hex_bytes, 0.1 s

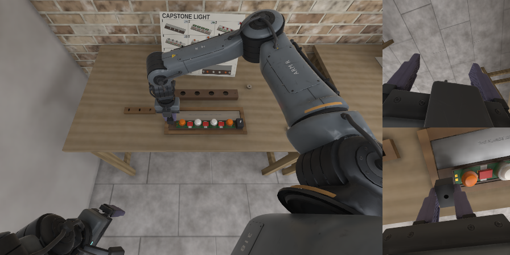R -94 645 380, 0 100 1, 100 0 0, 29. L -216 491 -47, 0 100 0, 45 0 89, 94. Base. Head -52 63. Camera 1568, 0 89 45, 100 0 0

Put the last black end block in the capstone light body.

80B80281D800800800FFF800800800800800800000800800800800800
